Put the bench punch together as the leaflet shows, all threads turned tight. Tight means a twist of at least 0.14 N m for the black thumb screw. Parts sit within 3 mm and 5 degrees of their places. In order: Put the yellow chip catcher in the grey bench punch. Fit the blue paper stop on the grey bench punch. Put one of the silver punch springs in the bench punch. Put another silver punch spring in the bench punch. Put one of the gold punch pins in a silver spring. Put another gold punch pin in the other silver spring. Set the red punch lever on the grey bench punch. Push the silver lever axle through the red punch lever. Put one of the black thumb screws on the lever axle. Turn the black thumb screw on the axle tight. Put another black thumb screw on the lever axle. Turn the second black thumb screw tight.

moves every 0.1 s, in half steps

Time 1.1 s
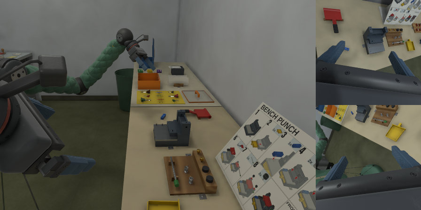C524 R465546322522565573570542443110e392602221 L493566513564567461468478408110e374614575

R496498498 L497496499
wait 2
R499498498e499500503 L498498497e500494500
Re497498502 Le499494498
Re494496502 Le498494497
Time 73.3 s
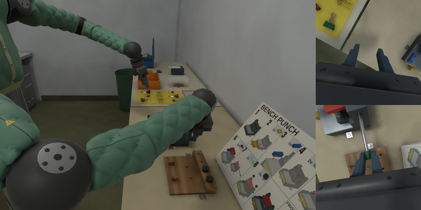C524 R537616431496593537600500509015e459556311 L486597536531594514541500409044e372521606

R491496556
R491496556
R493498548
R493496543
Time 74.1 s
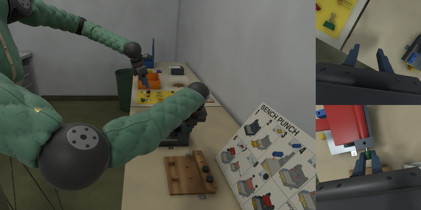C524 R536616448496593537600500508015e463557324 L486597536531594514541500409044e372522606

R496496512
R496496505
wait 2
R497496499502500499515
hold
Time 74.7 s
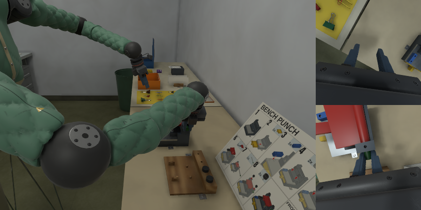C524 R536616449497593537600500508015e463557325 L486597536531594514541500409044e372522606

hold
hold
hold
hold
R499482491500500500504
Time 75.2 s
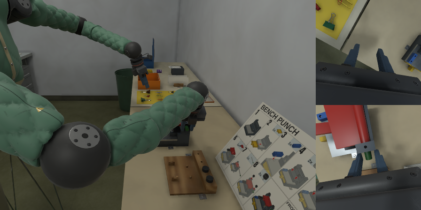C524 R536616449497593538600500508030e463557325 L486597536531594514541500409044e372522606

R501456480498500501500
R508444461493502500514
R514450438483506499500
R519480416478508500500
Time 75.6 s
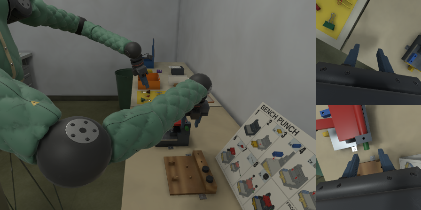C524 R537607442498595532600500507048e465551321 L486597536531594514541500409044e372522606

R525512400476508499500e501482480
R526538394476506499500
R528544393476506499500
R529540395477508498500
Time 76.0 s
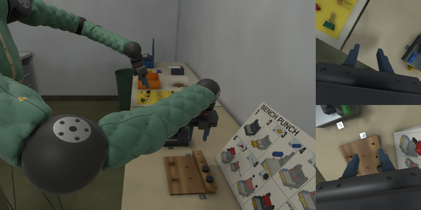C524 R543613421499599515600501501048e464547313 L486597536531594514541500409044e372521606

R524536403477508498500
R520530417480506499500
R514524434486504500500
R509512458492502498500
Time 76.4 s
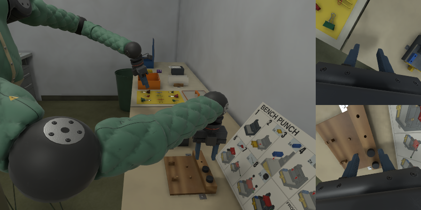C524 R548621404500600502600500497048e463546309 L486597536531594514541500409044e372521606

R504502481
R499498496
hold
hold
hold
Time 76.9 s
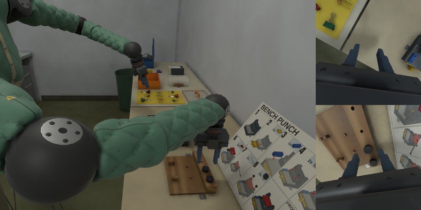C524 R548621401500600500600500496048e463545308 L486597536531594514541500409044e372521606

R497518499500500500491
R497538499
R497544499
R499534498
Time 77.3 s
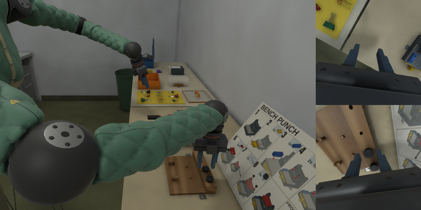C524 R548628401500600500600500496039e463548310 L486597536531594514541500409044e372521606

R496518498
R498504497500500500500
hold
R499496498
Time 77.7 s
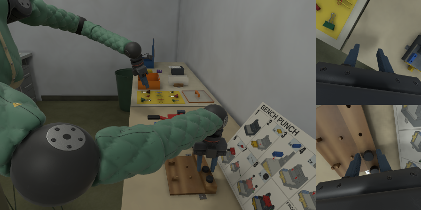C524 R548631401500600500600500496039e462549311 L486597536531594514541500409044e372521606

R497496499500500500482
hold
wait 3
R499498498500500500496
hold
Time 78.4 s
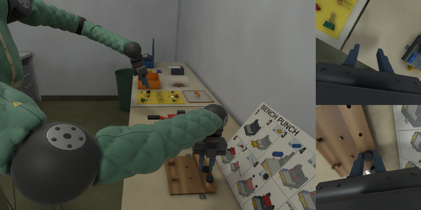C524 R548630402500600500600500496024e463549311 L486597536531594514541500409044e372521606

hold
R498482497
R497464499
R496442512500494500500
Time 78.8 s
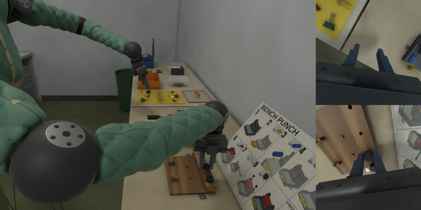C524 R548626402500600500600500497024e463548310 L486597536531594514541500409044e372521606

R491432530500486500500
R487436554500476500500
R482448574500468500500
R481456587500462500500
